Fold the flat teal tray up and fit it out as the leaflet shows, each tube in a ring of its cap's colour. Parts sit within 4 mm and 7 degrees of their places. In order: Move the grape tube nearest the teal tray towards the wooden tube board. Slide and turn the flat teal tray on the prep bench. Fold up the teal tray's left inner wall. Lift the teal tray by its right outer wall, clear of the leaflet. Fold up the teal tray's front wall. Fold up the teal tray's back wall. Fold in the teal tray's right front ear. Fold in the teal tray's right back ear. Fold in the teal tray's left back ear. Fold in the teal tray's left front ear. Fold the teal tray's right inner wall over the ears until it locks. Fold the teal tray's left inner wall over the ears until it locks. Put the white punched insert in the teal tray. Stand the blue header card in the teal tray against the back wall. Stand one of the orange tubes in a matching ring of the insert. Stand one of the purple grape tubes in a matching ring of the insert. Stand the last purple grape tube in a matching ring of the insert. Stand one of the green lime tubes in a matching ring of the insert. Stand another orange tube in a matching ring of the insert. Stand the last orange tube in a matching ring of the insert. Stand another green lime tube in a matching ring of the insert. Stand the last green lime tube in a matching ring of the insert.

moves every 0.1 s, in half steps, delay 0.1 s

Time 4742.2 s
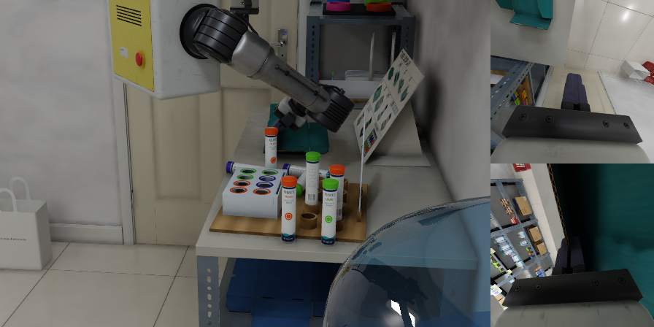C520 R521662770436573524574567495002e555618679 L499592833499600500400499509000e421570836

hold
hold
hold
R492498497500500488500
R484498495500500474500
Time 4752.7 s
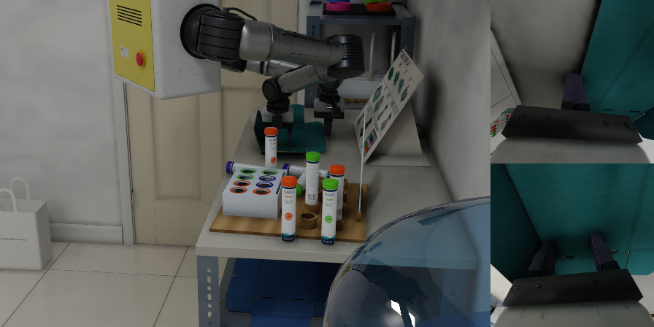C520 R524668758501599513600500493060e564587690 L565666778493600501401493508000e491604796

L473476498503502537500
L462474497501500533500
L446476500500500526500
L433486501501500517500
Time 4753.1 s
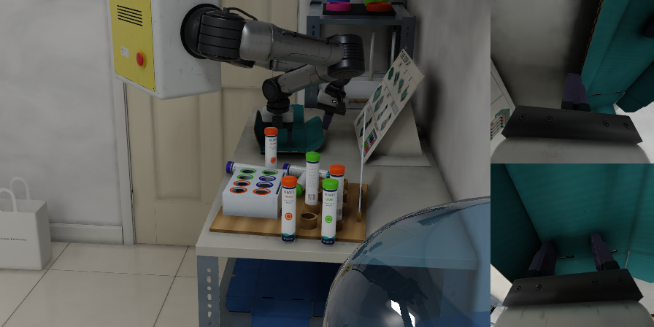C520 R524668758501599513600500493060e564587690 L561659778471596503405471507000e495600793

L425500503
L432506503
L441514504
L454520502
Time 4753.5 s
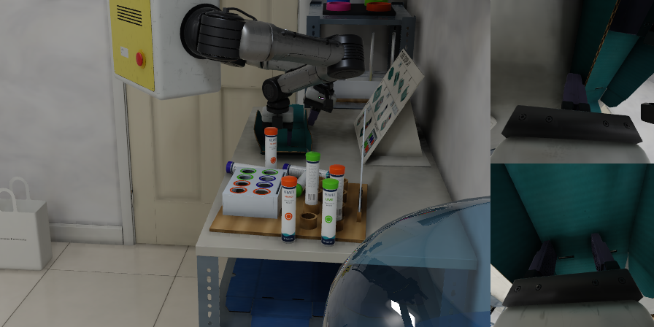C520 R524668758501599513600500493060e564587690 L549658779467594503406467507000e486603802

L466520502
L480514502
hold
hold
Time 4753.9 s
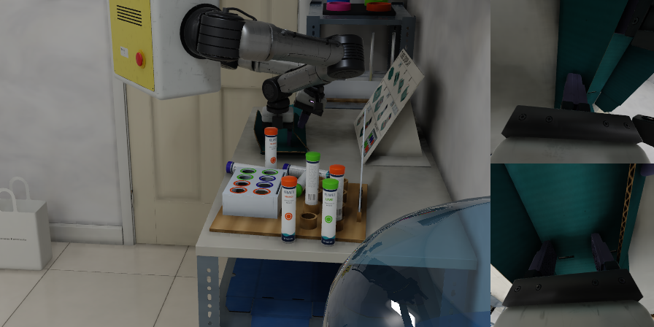C520 R524668758501599513600500493060e564587690 L543661779466594503406466507000e483604804

hold
L511488502499500497500
L525472501500498493500
L534458502501498484500
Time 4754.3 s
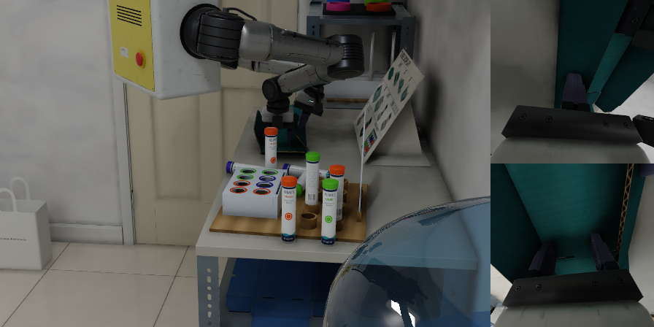C520 R524668758501599513600500493060e564587690 L545659779467595502406467507000e484603804

L530454505499500478500
L499462516499500476500e469480539
L465476530498500477500
L439488542498500480500
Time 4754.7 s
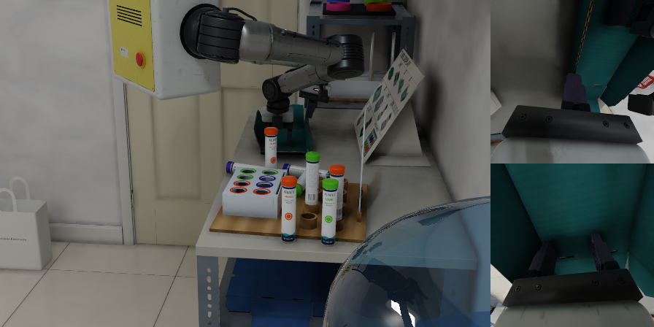C520 R524668758501599513600500493060e564587690 L548651782483599502402483506000e477599812

L430492544498500480500
L436494550498500480500
L446500556498500485500
L469508565498500492500
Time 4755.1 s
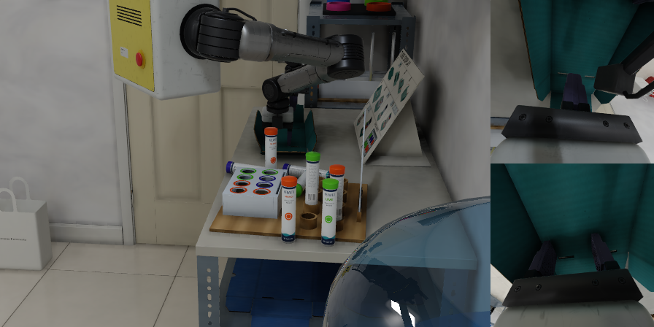C520 R524668758501599513600500493060e564587690 L535649792498600501400498507000e458599823

L491516572499500497500
L502520572
L503522568
L501528555
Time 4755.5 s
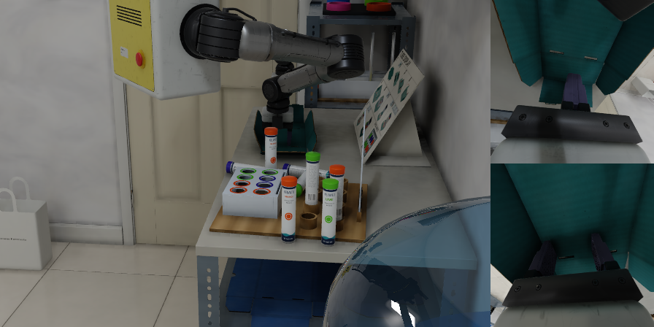C520 R524668758501599513600500493060e564587690 L533652808500600500400500507000e453598825

L501532543
L501530536
L500526535
L499524532
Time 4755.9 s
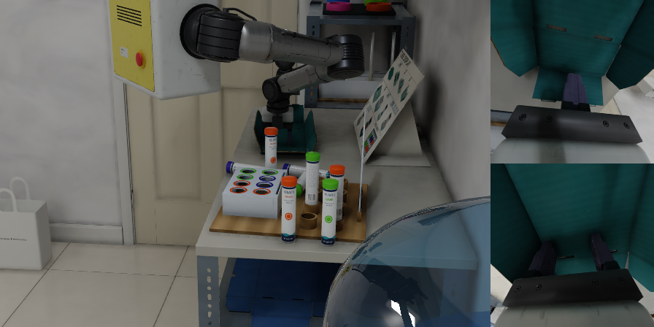C520 R524668758501599513600500493060e564587690 L534658817500600500400500507000e453600825

L500526531
L501528524
L500530519
L500528512
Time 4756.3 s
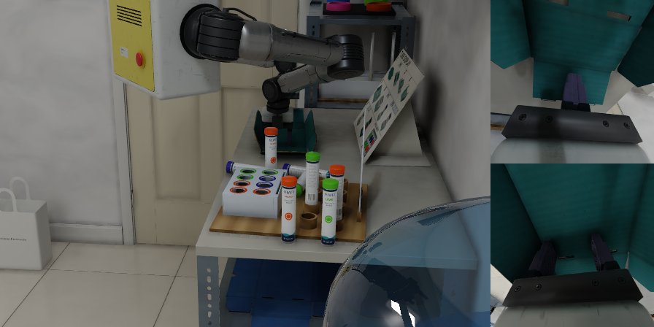C520 R524668758501599513600500493060e564587690 L534664823500600500400500507000e454602823

L497524508
L496514502
L497504501
L498484496
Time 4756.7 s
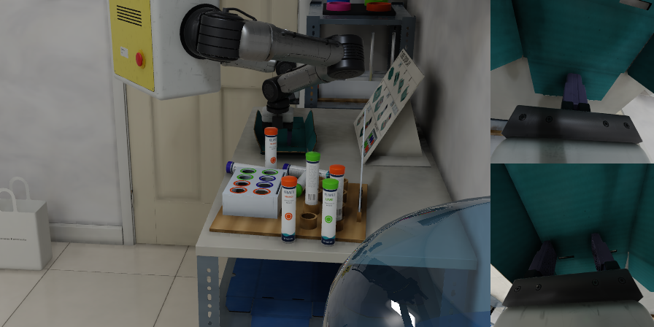C520 R524668758501599513600500493060e564587690 L534668825500600500400500507000e454603823

L497466489500500500510
L501462475497500501500e499480509
L504466460494500501523
L505468447493500500500
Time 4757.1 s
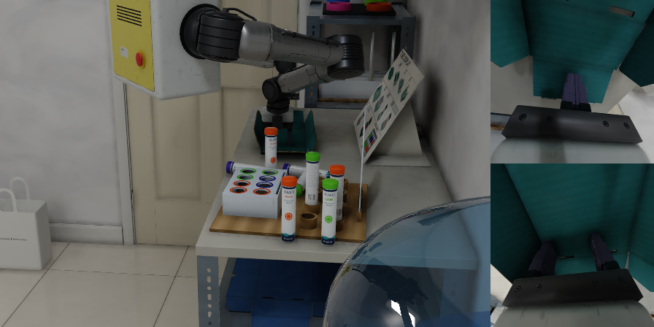C520 R524668758501599513600500493060e564587690 L534661821500600499400500507008e454600824

L506472438493500500525
L508476434492500502500
L508476434490500501521
L505476435490500501500
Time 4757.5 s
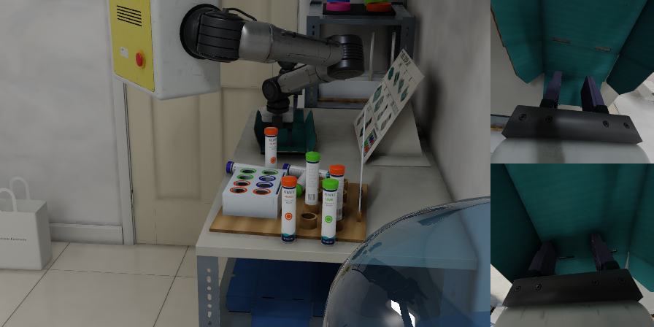C520 R524668758501599513600500493060e564587690 L536655808499600493400500507042e456600824

L506476438490500501514
L506480445493500500500
L505484458494500501500
L500492477
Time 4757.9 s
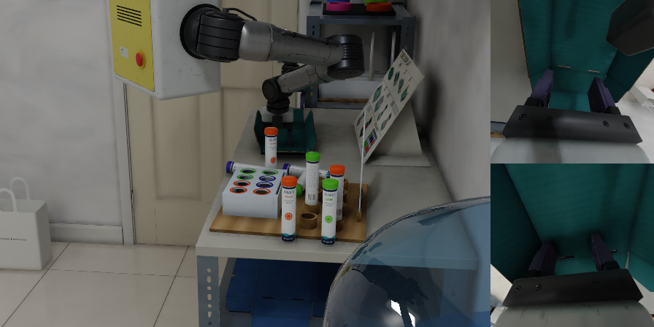C520 R524668758501599513600500493060e564587690 L537650796499599488400500507060e459600822

hold
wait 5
L497502498
hold
hold
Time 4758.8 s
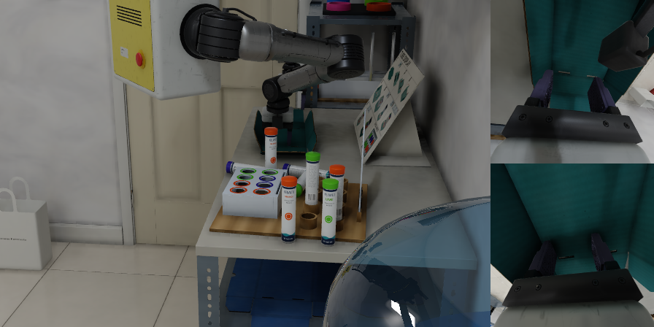C520 R524668758501599513600500493060e564587690 L537650794499599487400500507060e459600822

hold
L498522499
L498544499
L497564498
R501520498 L497572501
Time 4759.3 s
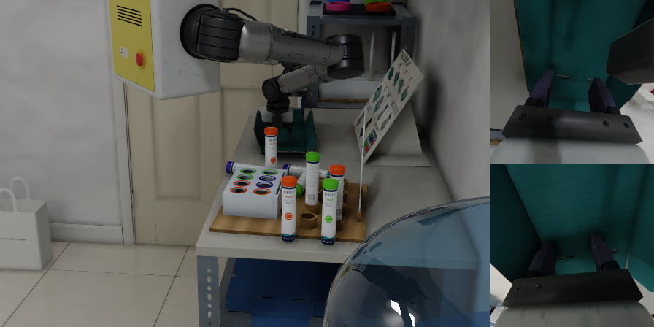C520 R524668758501599513600500493060e564587690 L537658794499599487400500507060e459604820

R499504497 L497562501
R499484497503500499500e506482499 L498544499
R498458499 L499534497
R500438500500498500500 L498530499
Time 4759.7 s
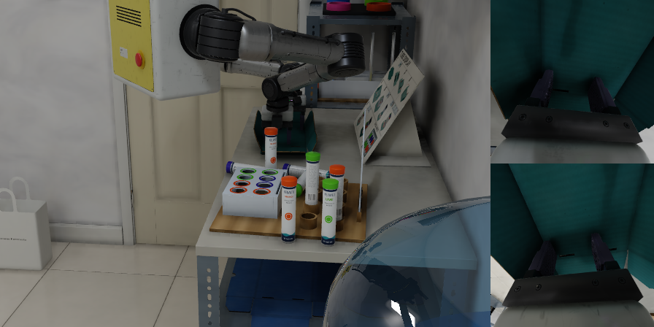C520 R524663757501599514600500493060e565583690 L537667794499599486400500507059e459608818

R502432501 L497528501
R501436498
R499446497
R501458498
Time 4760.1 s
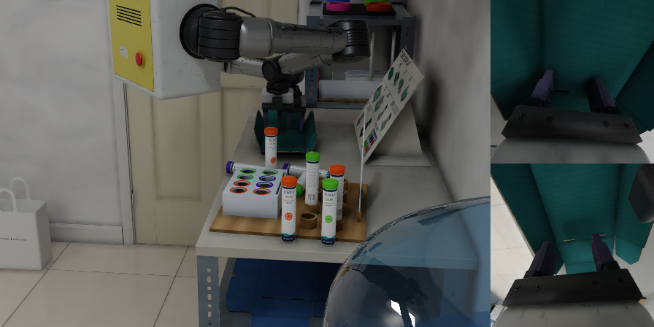C520 R524650757501599514600500494060e567575688 L537667794499599487400500507059e459608818

R501478498
R500494500 L496528500497500501500
hold
hold
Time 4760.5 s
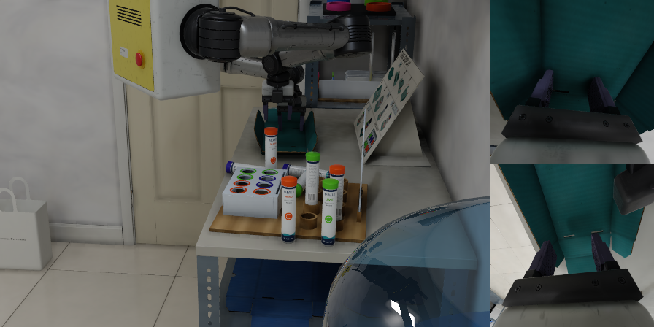C520 R524647758501599513600500494060e568573688 L537667794499599487400500507059e459608818

hold
R499500497
R489502491499496497489e496492507
R474504481497486493500e494486513
R457506474496476488475 Le499508497
R448506466492472486500
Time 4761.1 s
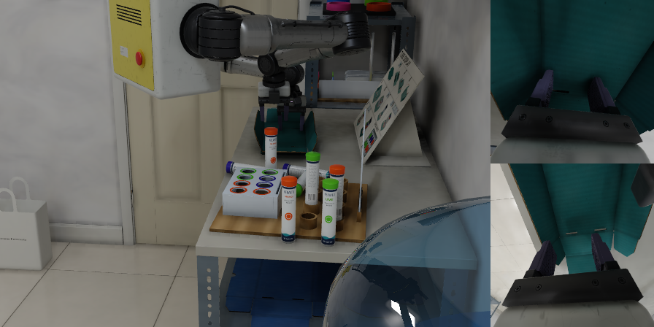C520 R519648754505599512600495503060e566571691 L537667794499599487400500507059e459608818

R442504464491470485460
R442508461492468483500
R442506461492468483465
R443508462491470485500
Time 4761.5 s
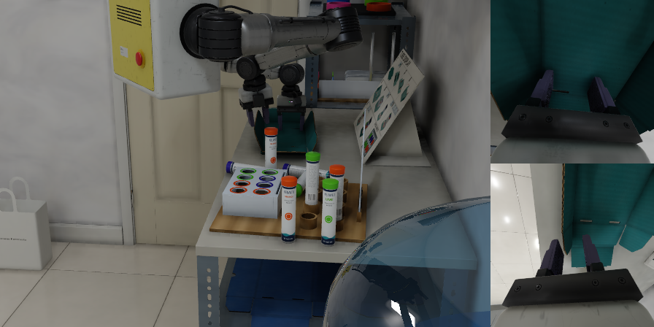C520 R506649747514599508595484527026e560570700 L537667794499599487400500507059e459608818

R451518469492474486474
R461532476493480489500
R474552484495486492500
R491572492e483544513
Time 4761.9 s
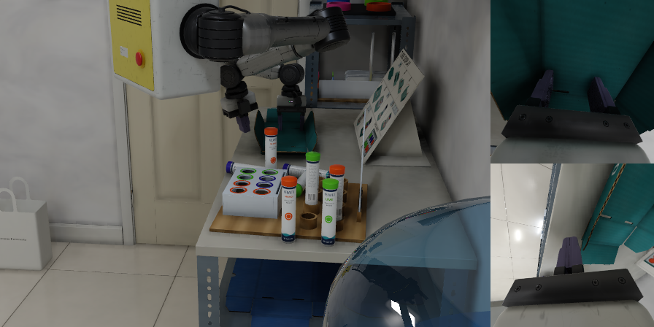C520 R498656742522597506588478543000e553574707 L537667794499599487400500507059e459608818

R512568496e497538498
R535544496501500498500e512520484
R553520495502502497500e522502476
R560506495507502497500e532486468
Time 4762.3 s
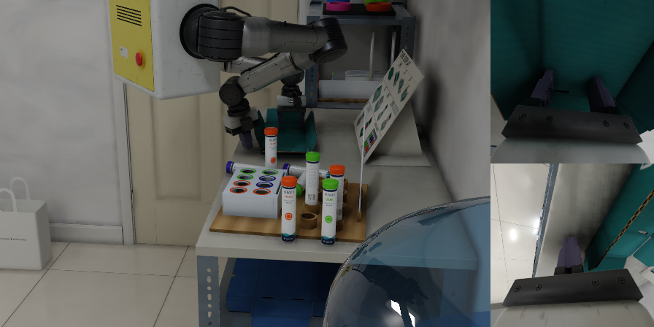C520 R504666741523597507587476543000e555578705 L537667794499599487400500507059e459608818

R559500496510502499500
R549500497512502500500
R533498499509502501500
R515498498
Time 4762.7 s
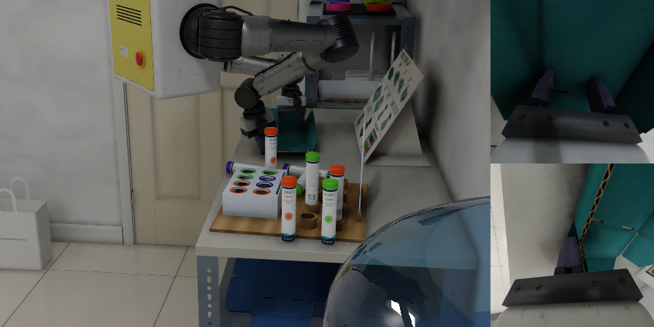C520 R514666741524596514588473540000e561576698 L537667794499599487400500506059e459608818

L496528500
hold
hold
hold
R513494506508508510500
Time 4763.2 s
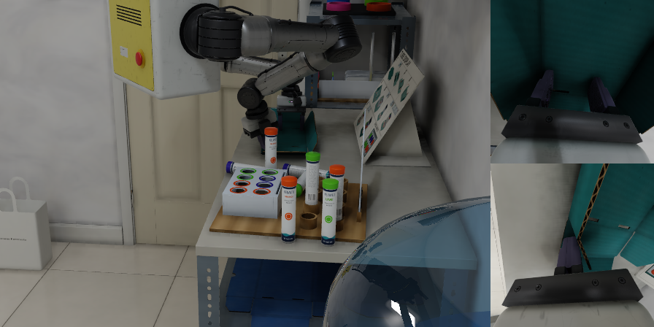C520 R515666741524596514588473539000e561576697 L537667794499599487400500506059e459608818

R525486513513516520500
R531484519509522527500
R525486527504524528500
R517488537499524528500
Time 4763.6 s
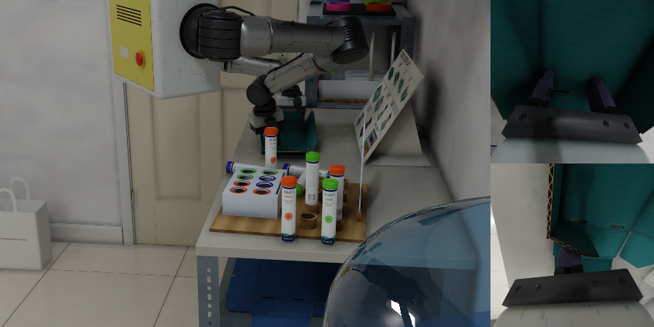C520 R520663744511598518595484527000e567576688 L537667794499599487400500506059e459608818

R511492542498526527500
R500504545495528523500e492518509
R489512545496526518500e484522523
R480516540497522512500
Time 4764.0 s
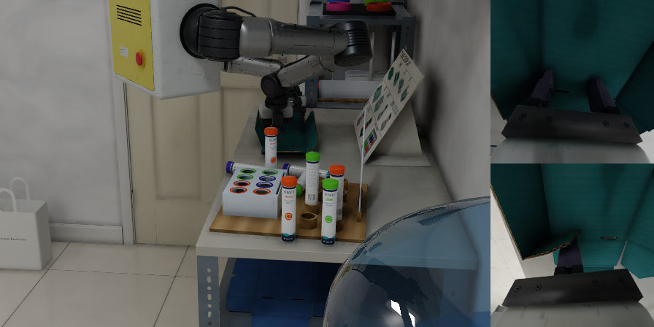C520 R521663753496599515600503507000e566580690 L537667794499599487400500506059e459608818

R479518530499518506500
R476518520498514503500
R480514513499510502500
R500506493500502496500
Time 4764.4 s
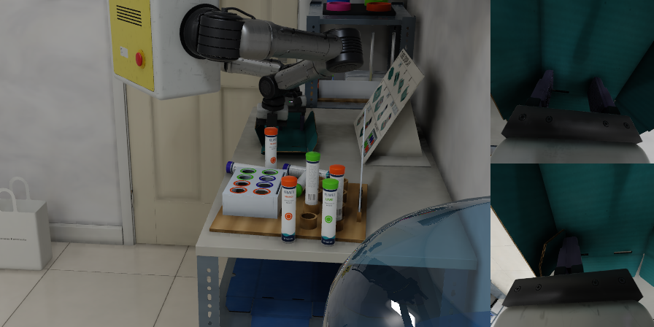C520 R517666760493599514600508495000e562584694 L537667794499599487400500506059e459608818

R524494473501496491500
R537484459500494488500
R537472452499494490500e526460469
R524448458497500493500e525448471
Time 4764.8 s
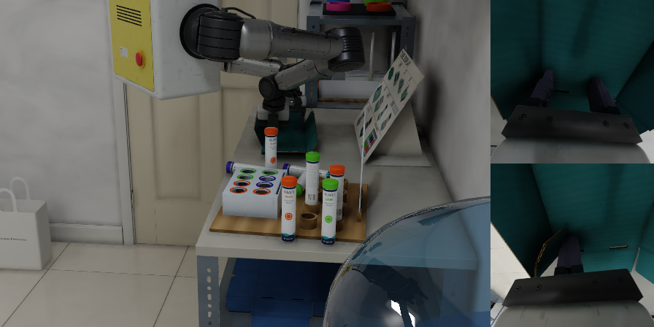C520 R522664754499599514600501497000e567579689 L537667794499599487400500506059e459608818

R514430466494506499500e520446475
R521434470494514506500e521454466
R538452472495520509500
R559478473494524513500
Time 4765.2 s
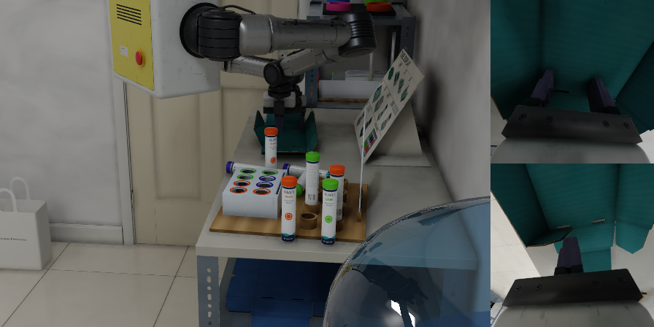C520 R527651747499599511599502490000e572569681 L537667794499599487400500506059e459607818

R574496475495528516500
R583502476495530516500
R585502477495532516500
R584502479495532516500
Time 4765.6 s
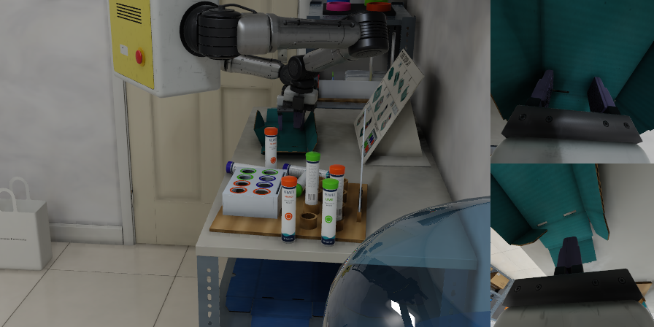C520 R543649742490599508594512469000e576570667 L537667794499599487400500506059e459607818

R584506479496530514500
R574514480498528515500
R560528483497524512500e504520474
R537552490499514506500e499530494
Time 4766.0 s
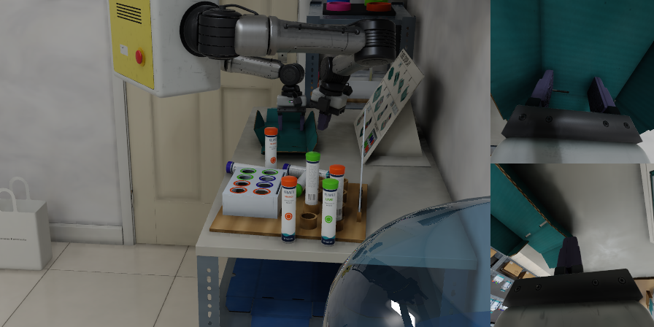C520 R560651738480598509583521449000e578574659 L537667794499599487400500506059e459607818

R512570496e494540506
R485566498500500500500e492538514
R467548501501500503500e492530516
R451524503
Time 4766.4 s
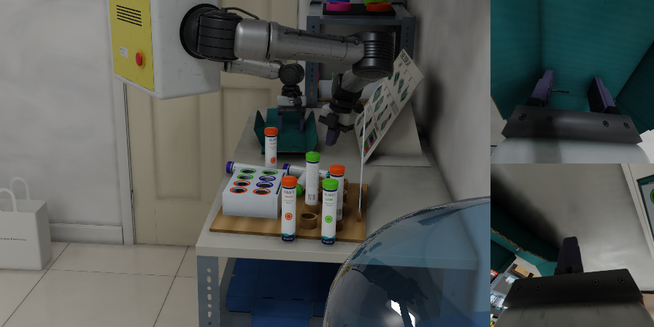C520 R561664737479597509581523445000e576582661 L537667794499599487400500506059e459608818

R442510502502500501500
R440500503503498502500
R440500503508498503500
R447498502510498499500
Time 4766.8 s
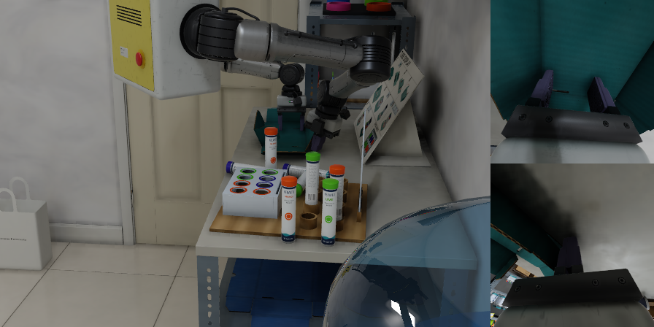C520 R549666738477597511581525447000e576583662 L537667794499599487400500506059e459608818

R458498503511498497500
R477498502508498498500
hold
R497502498
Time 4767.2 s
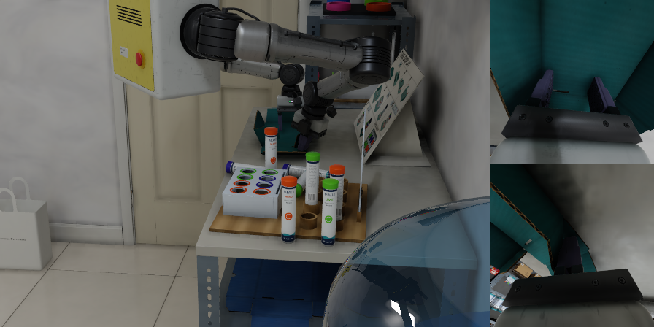C520 R542666739478596518582528449000e576584662 L537667794499599487400500506059e459608818

hold
R496500500499498497500
R487494506505492489500e499484516
R477488514508484479500
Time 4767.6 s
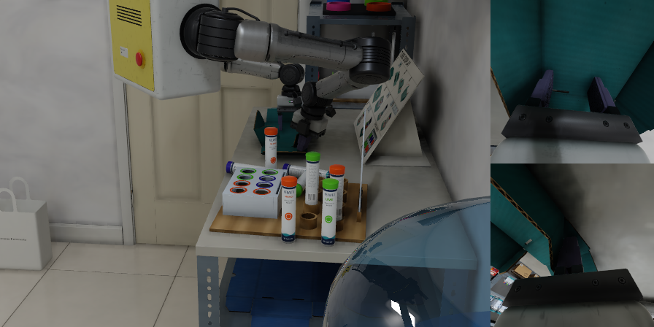C520 R541665740481597518584525452000e576583664 L537667794499599487400500506059e459608818

R476484523505480473500
R479484530501478472500
R486488538495476474500
R493496542492474474500
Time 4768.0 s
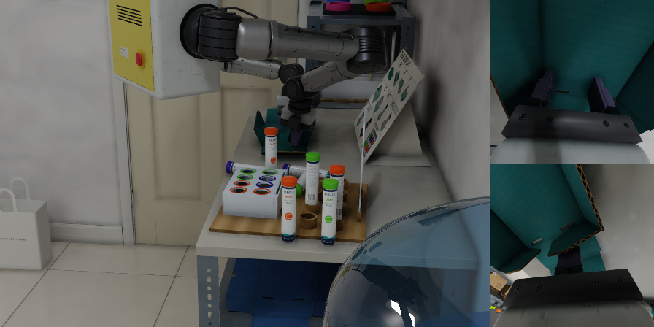C520 R537662746498598518594508466000e573578675 L537667794499599487400500506059e459608818

R502502546492472479500
R513510543493472481500
R523516535496478488500e480496540
R525518525497484493500
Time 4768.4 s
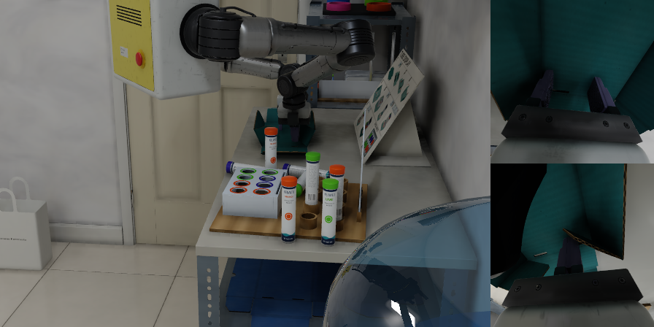C520 R539664756508599513599494485000e568577687 L537667794499599487400500506059e459608818

R527516517499486497500
R520516510500490500500
R499506494501496503500
R474494477500502507500
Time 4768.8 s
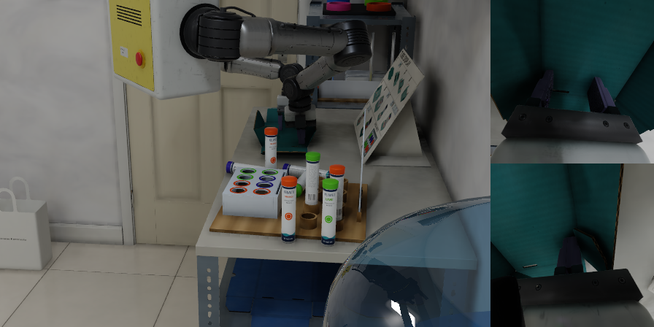C520 R543667758508599514600493493000e567578688 L537667794499599487400500506059e459608818

R459484463500506512500
R457474459500508512500
R469452462499502506500e515462479
R484432469496496502540
